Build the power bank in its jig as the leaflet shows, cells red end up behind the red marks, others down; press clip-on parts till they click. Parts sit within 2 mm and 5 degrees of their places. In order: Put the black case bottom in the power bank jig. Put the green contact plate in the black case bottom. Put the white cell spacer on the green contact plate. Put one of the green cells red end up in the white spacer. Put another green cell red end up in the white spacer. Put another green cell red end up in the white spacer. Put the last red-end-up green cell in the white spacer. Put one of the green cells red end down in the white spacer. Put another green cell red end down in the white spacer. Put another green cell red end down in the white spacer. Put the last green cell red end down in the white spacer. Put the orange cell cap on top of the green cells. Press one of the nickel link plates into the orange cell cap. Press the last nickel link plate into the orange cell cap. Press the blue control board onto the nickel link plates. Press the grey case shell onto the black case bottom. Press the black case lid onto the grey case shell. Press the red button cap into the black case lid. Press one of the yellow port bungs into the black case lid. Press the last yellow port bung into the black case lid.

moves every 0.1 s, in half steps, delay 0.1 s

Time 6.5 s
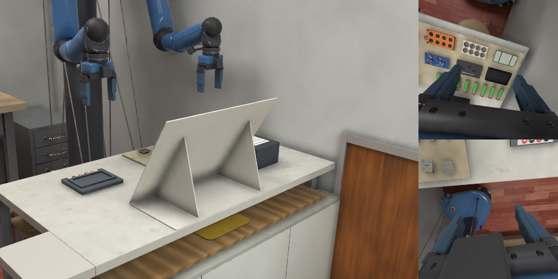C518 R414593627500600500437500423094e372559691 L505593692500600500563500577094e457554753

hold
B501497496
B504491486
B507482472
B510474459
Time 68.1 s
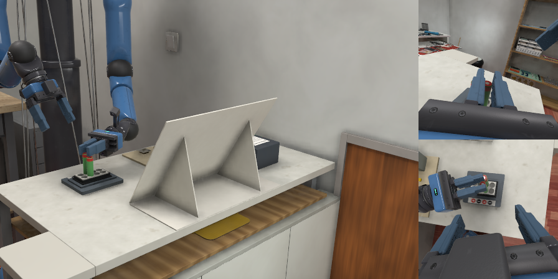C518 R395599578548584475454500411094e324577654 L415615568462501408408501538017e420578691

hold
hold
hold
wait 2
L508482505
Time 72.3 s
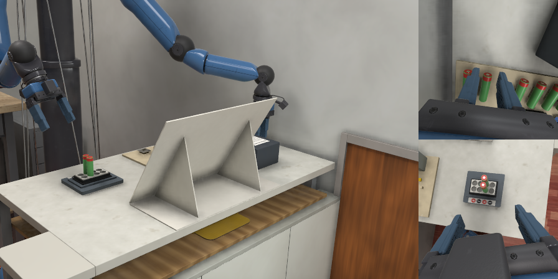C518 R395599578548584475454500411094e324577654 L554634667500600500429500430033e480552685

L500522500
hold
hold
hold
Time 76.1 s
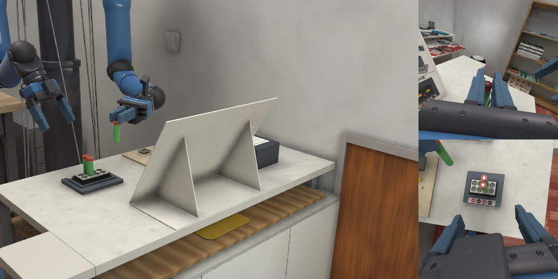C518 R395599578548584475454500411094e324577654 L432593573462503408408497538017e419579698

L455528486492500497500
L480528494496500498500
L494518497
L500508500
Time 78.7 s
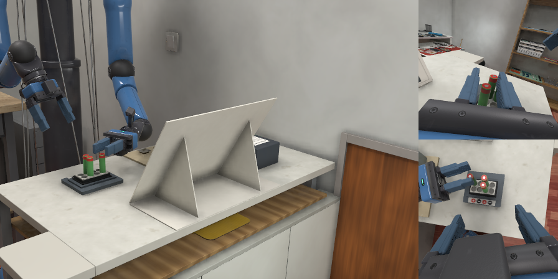C518 R395599578548584475454500411094e324577654 L426615571462500408408500538033e421578691

hold
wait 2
L506482503502500500500
L520464506504500500500
L553456519508500497500
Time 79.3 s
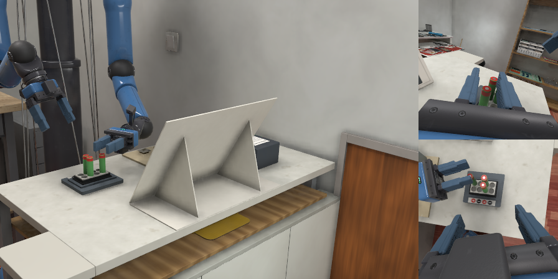C518 R395599578548584475454500411094e324577654 L429610572461502408408499539033e421578693

L585458534516498495500
L605472543524496496500
L612488550530492497500
L616498554536488497500
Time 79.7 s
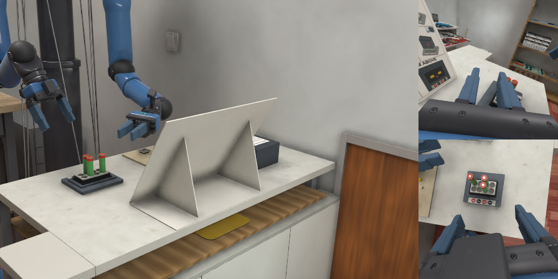C518 R395599578548584475454500411094e324577654 L450605581465518408406496535033e421578696

L615504558538484497500
L615508562540482500500
L613510566542480502500
L614510568542476502500
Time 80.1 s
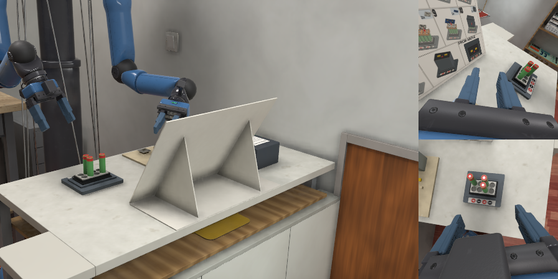C518 R395599578548584475454500411094e324577654 L475606595477546414403488519033e425578695

L612512570542474504500
L612512572540474504500
L612512572540474502500
L612512574540472502500
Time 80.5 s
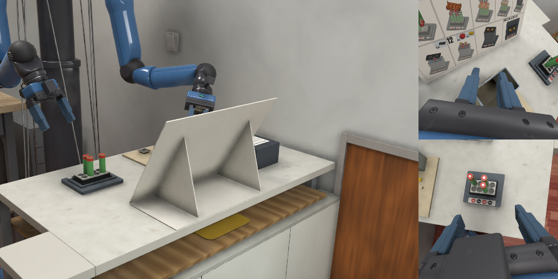C518 R395599578548584475454500411094e324577654 L500609611492569428402483495033e435576691

L610512578538470501500
L607516580538470501500
L605518584538470501500
L601522587538468503500
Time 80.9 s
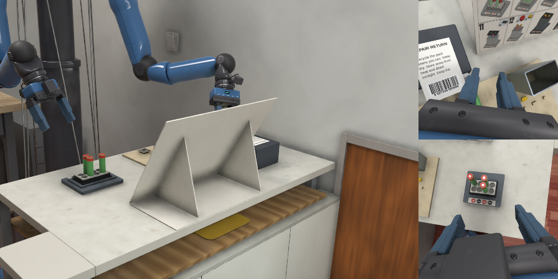C518 R395599578548584475454500411094e324577654 L524612629505587450406487468033e448572688

L597526589538466503500
L592528595540468502500
L585530600540470502500
L577532603540470500500
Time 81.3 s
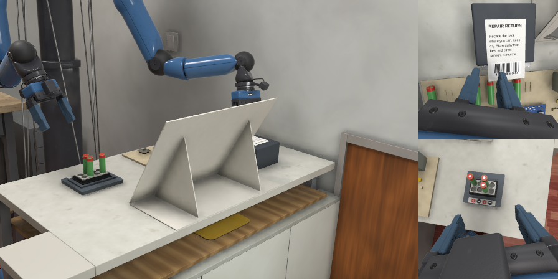C518 R395599578548584475454500411094e324577654 L547619653512598483419500441033e462566687

L569532603540474500500
L554530591536480499500
L537528576528484498500
L522526550518490500500
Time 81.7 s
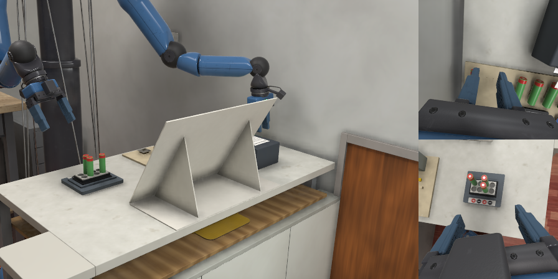C518 R395599578548584475454500411094e324577654 L557625671513599507429514431033e473559687

L510522523510496499500
L503512508
L500504502502500500500
hold
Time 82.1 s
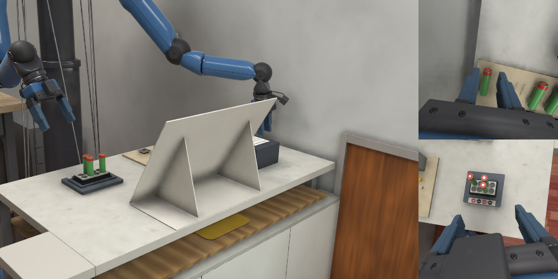C518 R395599578548584475454500411094e324577654 L558629674512598512430517431033e475557686

hold
L506514497500502500494
L512530495
L512538497
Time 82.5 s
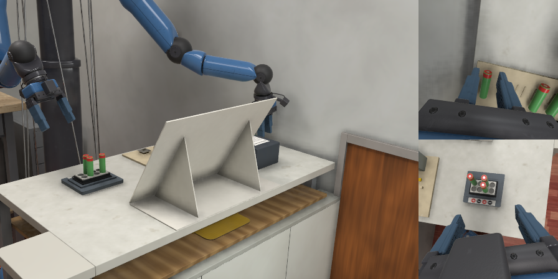C518 R395599578548584475454500411094e324577654 L560632673512598512430517431033e478554686

L508538503500500500504
L504522504
hold
hold
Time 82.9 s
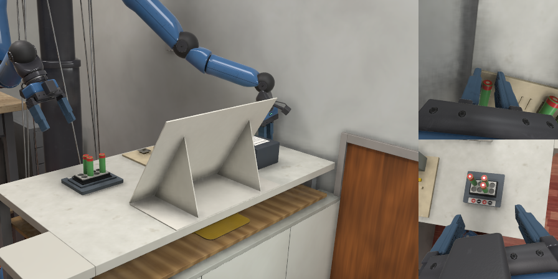C518 R395599578548584475454500411094e324577654 L561637674512598512430517431027e481550685

hold
hold
hold
L500500500500500500473
hold
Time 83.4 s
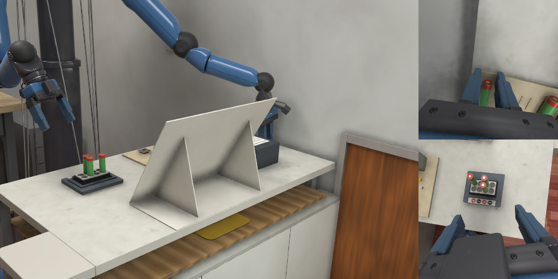C518 R395599578548584475454500411094e324577654 L561637674512598512430517431027e481551685

hold
hold
hold
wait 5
L498498500
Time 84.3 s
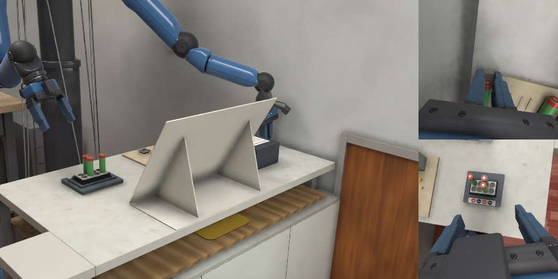C518 R395599578548584475454500411094e324577654 L561637674512598512430517431017e481551685

hold
hold
hold
L498480498
L495460490496502500500
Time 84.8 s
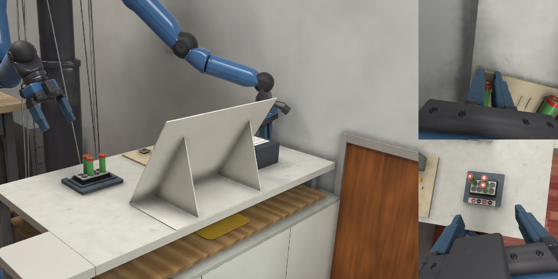C518 R395599578548584475454500411094e324577654 L561637674512598512430517431017e480552685

L477450460482506500500
L458446430470512503500
L442444412464518503500
L430446405460522500500
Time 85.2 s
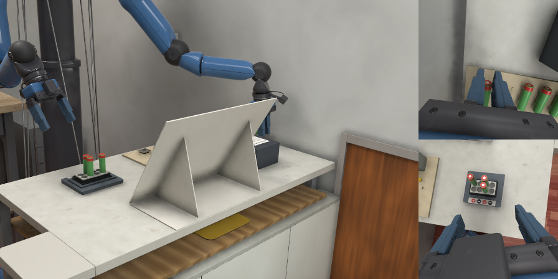C518 R395599578548584475454500411094e324577654 L555625663512599495425506434017e469562687

L422448407460526500500
L418448410462528499500
L413450414462528499500
L409452418462528499500
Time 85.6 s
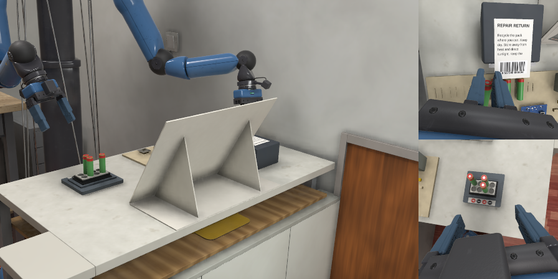C518 R395599578548584475454500411094e324577654 L537613643510593465414491450017e454570688

L405454419462530497500
L401456421464530497500
L398458423464528497500
L396462425462528499500
